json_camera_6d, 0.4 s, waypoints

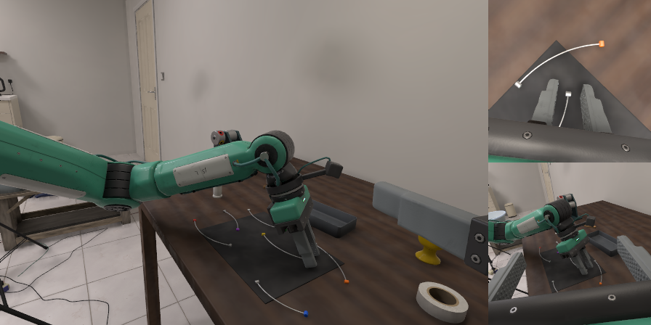R 164 23 208, -24 -20 95, 97 -7 23, 110. L 126 173 502, 36 93 8, -38 22 -90, 28. Camera 1116, 4 -96 -27
{"right": {"position": [0.164, 0.023, 0.208], "rotation": [-0.019, -0.977, -0.214, 0.970, -0.070, 0.234], "gripper": 0.110}, "left": {"position": [0.126, 0.173, 0.502], "rotation": [0.852, -0.291, -0.436, -0.383, 0.224, -0.896], "gripper": 0.028}}

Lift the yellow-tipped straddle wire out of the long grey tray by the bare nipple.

{"right": {"position": [0.164, 0.022, 0.208], "rotation": [-0.020, -0.977, -0.214, 0.970, -0.071, 0.234], "gripper": 0.110}, "left": {"position": [0.124, 0.156, 0.498], "rotation": [0.851, -0.291, -0.437, -0.383, 0.224, -0.896], "gripper": 0.028}}
